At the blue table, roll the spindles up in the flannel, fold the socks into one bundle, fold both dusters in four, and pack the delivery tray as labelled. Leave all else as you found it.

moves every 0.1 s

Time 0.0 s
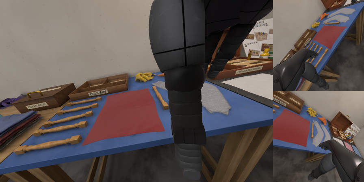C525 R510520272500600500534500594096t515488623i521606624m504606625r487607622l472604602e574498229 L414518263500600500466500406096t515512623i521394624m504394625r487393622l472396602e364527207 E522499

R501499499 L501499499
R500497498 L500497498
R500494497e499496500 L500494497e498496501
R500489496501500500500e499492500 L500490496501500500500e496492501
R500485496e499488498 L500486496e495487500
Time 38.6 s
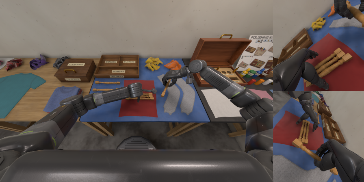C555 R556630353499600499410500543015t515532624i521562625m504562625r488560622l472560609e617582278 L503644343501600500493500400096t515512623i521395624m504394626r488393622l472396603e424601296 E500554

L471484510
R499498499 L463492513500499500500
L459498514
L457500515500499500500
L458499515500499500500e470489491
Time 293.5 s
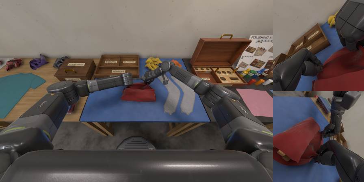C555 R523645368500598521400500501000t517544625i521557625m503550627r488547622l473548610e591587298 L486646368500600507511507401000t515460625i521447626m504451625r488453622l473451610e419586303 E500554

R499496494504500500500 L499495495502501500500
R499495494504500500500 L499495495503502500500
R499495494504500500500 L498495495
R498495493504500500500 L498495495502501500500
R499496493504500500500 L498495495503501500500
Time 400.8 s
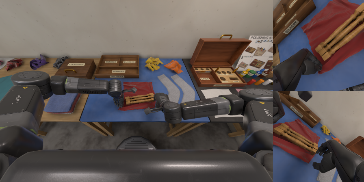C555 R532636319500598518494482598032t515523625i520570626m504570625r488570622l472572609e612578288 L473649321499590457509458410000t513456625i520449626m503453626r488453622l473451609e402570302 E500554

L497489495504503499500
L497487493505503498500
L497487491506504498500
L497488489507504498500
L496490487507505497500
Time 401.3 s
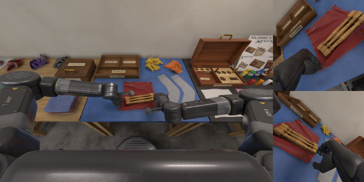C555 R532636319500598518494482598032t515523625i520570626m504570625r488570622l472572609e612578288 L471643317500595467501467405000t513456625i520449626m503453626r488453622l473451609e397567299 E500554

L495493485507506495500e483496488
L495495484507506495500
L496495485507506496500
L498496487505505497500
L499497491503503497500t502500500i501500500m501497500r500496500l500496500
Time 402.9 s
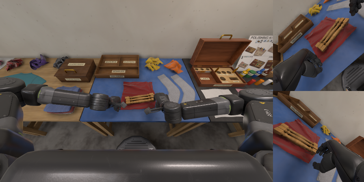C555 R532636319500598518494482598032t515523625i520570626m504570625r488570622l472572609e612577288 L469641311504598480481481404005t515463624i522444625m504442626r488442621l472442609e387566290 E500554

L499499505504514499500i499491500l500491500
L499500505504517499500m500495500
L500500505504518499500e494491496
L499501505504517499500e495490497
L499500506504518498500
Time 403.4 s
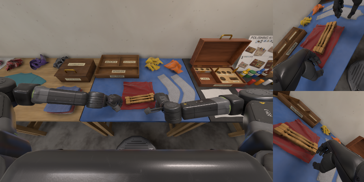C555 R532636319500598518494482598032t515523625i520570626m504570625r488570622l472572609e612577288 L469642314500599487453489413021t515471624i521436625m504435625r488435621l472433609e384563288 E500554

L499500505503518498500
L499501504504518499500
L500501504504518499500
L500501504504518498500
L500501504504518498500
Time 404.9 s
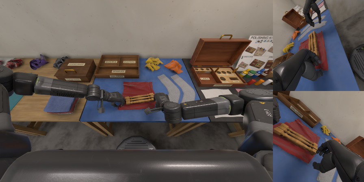C555 R532636319500598518494482598032t515523625i520570626m504570625r488570622l472572609e612577288 L469648321500600500407500463021t515471624i521436625m504435625r488435621l472433609e387553293 E500554

hold
hold
L499504500
L499509500e500507500
L499511499e500512499
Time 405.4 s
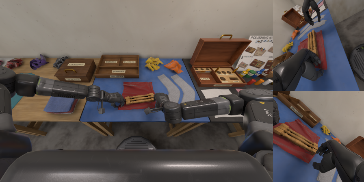C555 R532636319500598518494482598032t515523625i520570626m504570625r488570622l472572609e612577288 L468651321500600500407500463021t515471624i521436625m504435625r488435621l472433609e387555293 E500554

L499510499e499512498
L499506500500500500500e500508499
Le500502500
L500499499
Li501500501
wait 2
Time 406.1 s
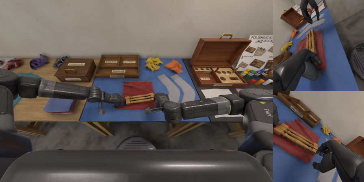C555 R532636319500598518494482598032t515523625i520570626m504570625r488570622l472572609e612577288 L468653321500600500407500463021t515471624i521436626m504435625r488435621l472433609e387557292 E500554

hold
Lt500496501i500506500m500505500r500505500l500506500
hold
Lt500496500i500507499m500505500r500505500l500506500
Lt500494500i500508500m500505500r500505500l500506500
Lt499494500i500507500m500505500r500505500l500506500
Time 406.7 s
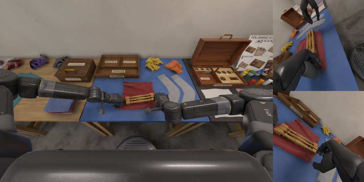C555 R532636319500598518494482598032t515523625i520570626m504570625r488570622l472572609e612577288 L468653321500600500407500463008t515465625i522443626m504442625r488442622l472441610e387557292 E500554

Li499507500m500505500r500505500l500506500
Lt500494500i499509498m500505500r500505500l501506500
Lt500493500m500506500r500505500l501506500
Lt500491499m500507499r500505500l501506500
Lt500491498i500503499m500506499r500505500
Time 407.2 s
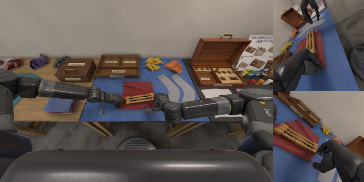C555 R532636319500598518494482598032t515523625i520570626m504570625r488570622l472572609e612577288 L468653321500600500407500463000t514461626i521449626m504449626r488449622l473450610e387557292 E500554

Lt501491497i500505498m500502499r500505500
Lt502484494i499510496m501503498
Lt503477491i498514494m501504497
Lt503476490i498515494m501505497
hold
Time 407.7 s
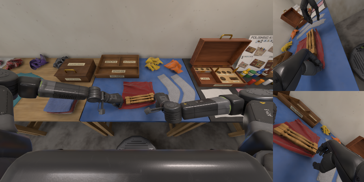C555 R532636319500598518494482598032t515523625i520570626m504570625r488570622l472572609e612577288 L468653321500600500407500463000t514458625i522449626m504450625r488453622l473452610e387557292 E500554

hold
hold
hold
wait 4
L500496499500499500500
L500492498500497500500
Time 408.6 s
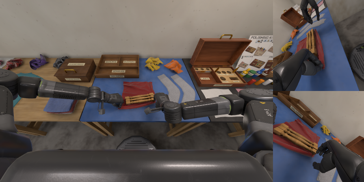C555 R532636319500598518494482598032t515523625i520570626m504570625r488570622l472572609e612577288 L468653321500600500407500463000t514457624i523451625m504450625r488453622l473452610e386557292 E500554

L500488497500495500500
L500487496500494500500
L501488497500495500500
L501490498500496500500
L501493499
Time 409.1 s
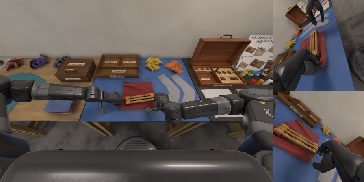C555 R532636319500598518494482598032t515523625i520570626m504570625r488570622l472572609e612577288 L468647320500600500411500455000t513454623i523452625m504449625r488453622l473452610e383559288 E500554

hold
hold
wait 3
L501500499
hold
hold
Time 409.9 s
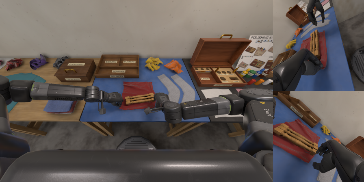C555 R532636319500598518494482598032t515523625i520570626m504570625r488570622l472572609e612577288 L468646319500600500411500454000t513454623i523452625m504449625r488453622l473452610e383559288 E500554

hold
L500497497500497500500
L499495494500494500500
L498493491500492500500
L498492489500490500500
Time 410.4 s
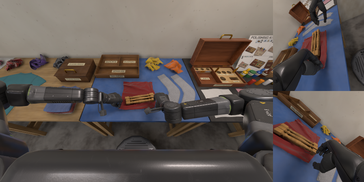C555 R532636319500598518494482598032t515523625i520570626m504570625r488570622l472572609e612577288 L468644317500600500416500446000t513454623i523452625m504449625r488453622l473452610e380561284 E500554

L498493488500488500500
L498495487500488500500
L498499486501488500500
L498501486501489501500
L499502488500491500500
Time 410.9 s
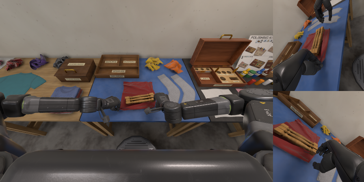C555 R532636319500598518494482598032t515523625i520570626m504570625r488570622l472572609e612577288 L467643311500600500428500431000t513453623i523452625m504449625r488453622l473452610e377568278 E500554

L499502491500493500500
L499501495
hold
hold
hold
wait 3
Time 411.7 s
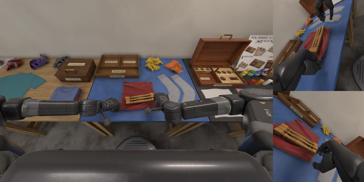C555 R532636319500598518494482598032t515523625i520570626m504570625r488570622l472572609e612577288 L466644308500600500433500426000t513453623i523452625m504449625r488453622l473452610e376570276 E500554

R500499502t500495500i501505500m500505500r500506500l500505500
R500499505t500489500i501510500m500511500r500511500l501508500
R499499507t500484500i500515500m500515500r500512500l500516500
R499499508501499500500t500482500i500517500m500516500r500514500l501514500
R499499510t500482500i500518500m500518500r500516500l500513497
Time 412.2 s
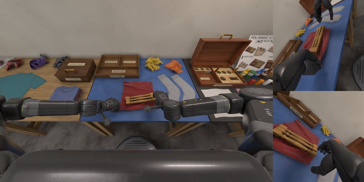C555 R532636322500598518493482598062t515509625i521585626m504585625r488583622l472588609e612577288 L466644308500600500432500426000t513453623i523452625m504449625r488453622l473452610e376570276 E500554

R499499512502499500500t500485500i500515500m500518500r500517499l500512495
R498498514t500485498i500514498m500516500r500515499l499513494e497495505
R498498515502499499500l499511495
R499499515r500506500
R499499514502499500500r500504500l500503498
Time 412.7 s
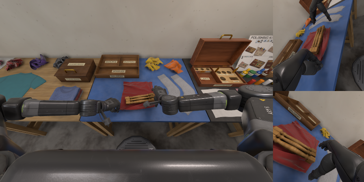C555 R531636330501598521491479597096t515488623i521605624m504606626r487605621l472603603e611575290 L466644308500600500432500426000t513453623i523452625m504449625r488453622l473452610e376570276 E500554

R498499515i500501500r500503500
R498501514502499500500
R498503514
R498506513
R498509511501500500500e495502504
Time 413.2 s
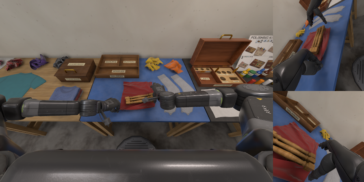C555 R530638338500597523490477597096t515488623i521606624m504606626r487607621l473601604e609576292 L466644308500600500432500426000t513453623i523452625m504449625r488453622l473452610e376570276 E500554

R499512508e495503503
R499513507
R499513505
R500513504
R500512502
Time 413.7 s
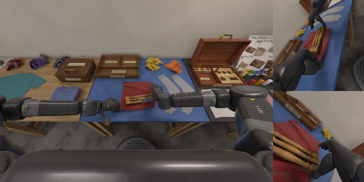C555 R529645341501597524490476597096t515488623i521606624m504606626r487607621l473601604e606579293 L466644308500600500432500426000t513453623i523452625m504449625r488453622l473452610e377570276 E500554

R500511501
R500509500
R500507500
R500504500
R500502500
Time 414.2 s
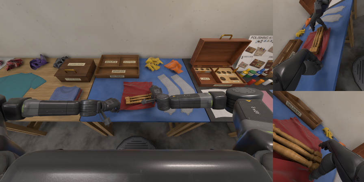C555 R529649342500597524490476597096t515488623i521606624m504606626r487607621l473601604e605581292 L466644308500600500432500426000t513453623i523452625m504449625r488453622l473452610e376570276 E500554

R501500499
hold
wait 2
R500499502
R499499504
R499499507
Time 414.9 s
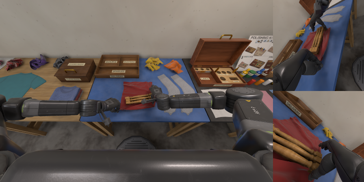C555 R529649343500597524490476597096t515488623i521606624m504606626r487607621l473601604e605581293 L466644308500600500432500426000t513453623i523452625m504449625r488453622l473452610e376570276 E500554

R499499508e497497504
R499498509e497496505
R499498509e497497504
R499499509e497498503
R499499509e497499503
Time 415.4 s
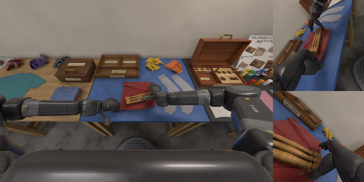C555 R529649347501597524490476597096t515487623i521606624m504606626r487607621l473601604e603580295 L466644308500600500432500426000t513453623i523452625m504449625r488453622l473452610e376570276 E500554

R499499507e498499502
R500499504e499499501
R500499502501500501500e500499501
hold
hold
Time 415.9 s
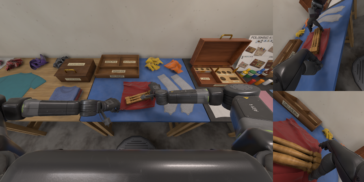C555 R528649350500597524490476596096t515487623i521606624m504606626r487607621l473601604e603579295 L466644308500600500432500426000t513453623i523452625m504449625r488453622l473452610e376570276 E500554

hold
R501499500
hold
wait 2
R499495498500499500500
R497490496500498501500
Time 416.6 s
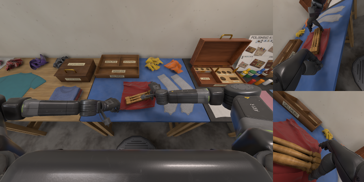C555 R528648350499597525489476596096t515488623i521606624m504606626r487607621l473601604e603579295 L466644308500600500432500426000t513453623i523452625m504449625r488453622l473452610e376570276 E500554

R496486495500496501500
R495483494500495502500
R492479492500493502500
R488478491500492502500
R482484490501490502500
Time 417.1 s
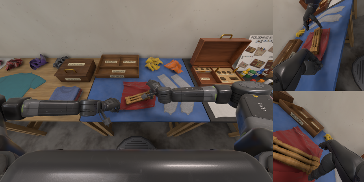C555 R524639346494597524480475595096t515488623i521606624m504606626r487607621l473601604e606575295 L466644308500600500432500426000t513453623i523452625m504449625r488453622l473452610e376570276 E500554

R475491489502488502500e496496505
R472495489502487501500e491497508
R471495489501487501500
R471496489501487501500
R472496489502487502500
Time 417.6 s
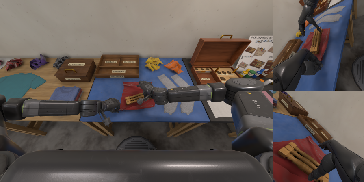C555 R507636340485596525457472586096t515488623i521606624m504606626r487607621l473601604e602574298 L466644308500600500432500426000t513453623i523452625m504449625r488453622l473452610e377570276 E500554

R472496489502487502500
R473497490502488501500e487499509
R472501491501491501500e482503510
R472507493500495501500e479509509
R475513495e477514507
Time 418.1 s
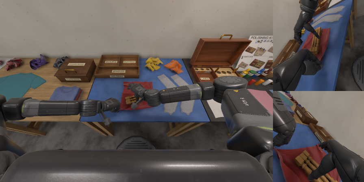C555 R492638336480595523445469577096t515488623i521606624m504606626r487607621l473601604e593577303 L467644308500600500432500426000t513453623i523452625m504449625r488453622l473452610e377570276 E500554

R479514497e479514505
R487517497e485515501 L501499499
R495518498501500500500e492513498
R500515499
R501510499
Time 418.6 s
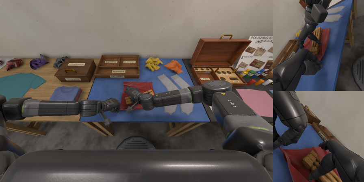C555 R487647335480595524445469577096t515488623i521606624m504606626r487607621l473601604e586583303 L467644308500600500432500426000t513453623i523452625m504449625r488453622l473452610e377570276 E500554

R501505499
hold
hold
R501499501
R501499504
R501499506
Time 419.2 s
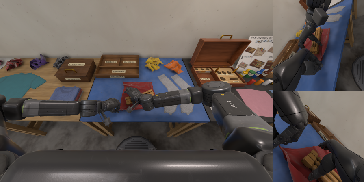C555 R487648336480595524445469577096t515488623i521606624m504606626r487607621l473601604e586584303 L467644308500600500432500426000t513453623i523452625m504449625r488453622l473452610e377570276 E500554

R500500508
R500500509
R501499510
R501499511
R501499510
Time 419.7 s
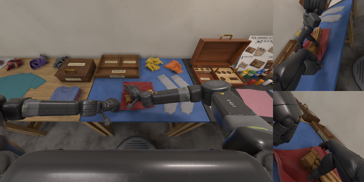C555 R487648341480595524445469577096t516487623i521606624m504606626r487607621l473601604e585584304 L467644308500600500432500426000t513453623i523452625m504449625r488453622l473452610e377570276 E500554

R501499510500499501500
R501499510t499501500
R501500510
R500500508e496496504
R500499506
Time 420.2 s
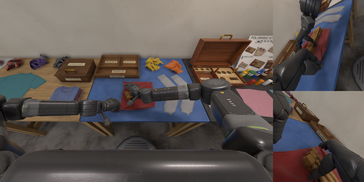C555 R487648346479595523444469577096t516487623i521606624m504606626r487607621l473601604e584582305 L467644308500600500432500426000t513453623i523452625m504449625r488453622l473452610e377570276 E500554

R501499505t499501500
hold
hold
Rt499501500
Rt499502500
Rt499502500
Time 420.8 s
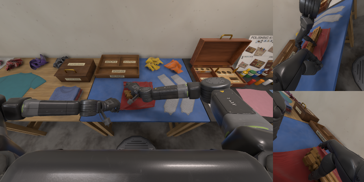C555 R487648348479595523444469577096t515489623i521606624m504606626r487607621l473601604e584581305 L467644308500600500432500426000t513453623i523452625m504449625r488453622l473452610e377570276 E500554

Rt500504501
Rt500504501
hold
hold
hold
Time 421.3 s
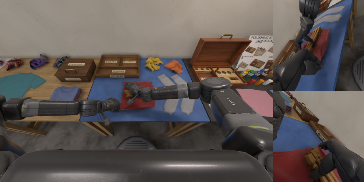C555 R487648348479595523444469577096t515492623i521606624m504606626r487607621l473602604e584581305 L467644308500600500432500426000t513453623i523452625m504449625r488453622l473452610e377570276 E500554

hold
Rt500501500
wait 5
Rt500501501
hold
Rt501501500
hold
Rt500500499
Rt499497500
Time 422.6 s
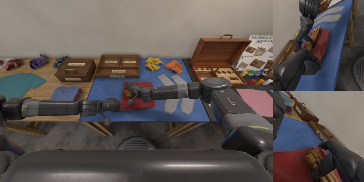C555 R487648348479595523444469577096t516493623i521606624m504606626r487607621l473602603e584581305 L467644308500600500432500426000t513453623i523452625m504449625r488453622l473452610e377570276 E500554

Rt499496500
Rl499502499
Rt500498500
Rt500498500
R501498499
R501493496
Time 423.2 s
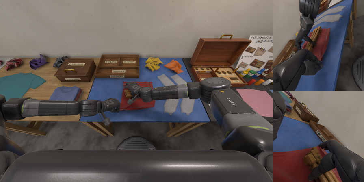C555 R487648348479595523444469577096t515487623i521606624m504606626r487607621l472604602e584581305 L467644308500600500432500426000t513453623i523452625m504449625r488453622l473452610e377570276 E500554

R503487493500501499500
R504481493499502499500
R505478495498503499500
R506479498497504499500
R505483499497504498500
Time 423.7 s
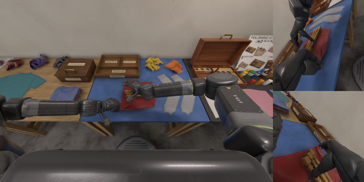C555 R489638346482596521448472581096t515488623i521606624m504606626r487607621l472604602e586576306 L467644308500600500432500426000t513453623i523452625m504449625r488453622l473452610e377570276 E500554

R503490499e499489504
hold
hold
R504498498499501500500t500505502i500497501m500497500r500497500l500498501 L501496501
R508497497499502500500t500510502i500492502m500492500r500491500l500494503 L501494504
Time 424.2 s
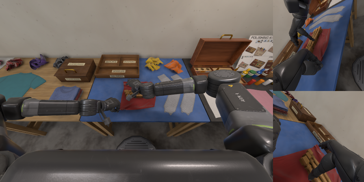C555 R491636345484597520449474582096t515490624i521604625m504605626r488605621l472603603e586573307 L467643309500600500432500426000t513453623i523452625m504449625r488453622l473452610e377570276 E500554

R513497495498504500500t500513501i500489501m500489500r500488500l501492504 L501491507
R517497494498505500500t499512500i500487500m500489500r500488500 L502489509500501500500
R520496493497505500500t499510500i500490500m500488500r500488500l500495502 L502486511
R521496493497506500500t500511500i500490500m500488500r500488500l500493503 L502485512500501500500
R522496493497506500500t500512500i500489500m500488500r500488500l500492503e514493494 L502485513500501500500
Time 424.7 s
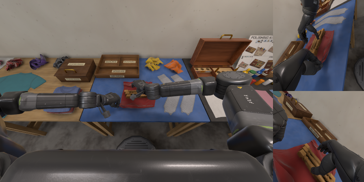C555 R499635342485597517456478587066t515507625i521588626m504588626r488587621l472594607e593572304 L467638314500600500432500427000t513453623i523452625m504449625r488453622l473452610e377566278 E500554

R522496492496506499500t500510500i500490500m500488500r500488500l500488502 L502486514500501500500
R522496492496506499500t500508500i500491500m500495500r500495500l500487501 L501487514500501500500
R521496492497507500500t500502500i500495500m500494500r500496500 L501487514
R521496492497506500500t500502500i500497500m500497500l500498499 L502488514
R521496492496506499500t500501499i500498499m500498499l500499500 L502488515e506489509
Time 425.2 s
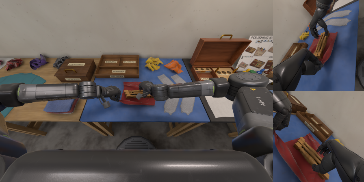C555 R510634338487598513467484593044t515517625i521576626m504576626r488577622l472578609e601570300 L467631322500600500431500428000t513453623i523452625m504449625r488453622l473452610e378561281 E500554

R520496493497506499500t500508499i500495499m500497499 L502490514
R518497494497505500500t500501500i500499500m501500500l500499500 L501491513
R514498494498504500500i500501500m500500501 L501492510
R509498496499503499500 L501494507
R505498497 L501496503
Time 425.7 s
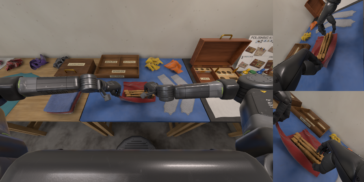C555 R519633335490599509475488596041t515519625i521575625m504575626r488576622l472578609e606568297 L468627329500600500431500428000t513453623i523452625m504449625r488453622l473452610e380557284 E500554

R502498498499500500500e501496500 L500498500
R500499499e500496501
Re500498501
hold
hold
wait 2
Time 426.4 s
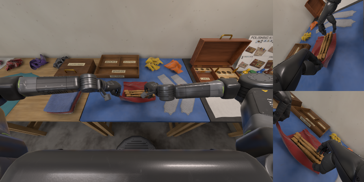C555 R519633335489599508475489596041t515519625i521575625m504575626r488576622l472578609e607567297 L468627329500600500431500428000t513453623i523452625m504449625r488453622l473452610e380557284 E500554

L500501496500501500500
L499503493
L499504490500502500500
L499505487500503500500
R499499499499499500500 L499507485500503500500
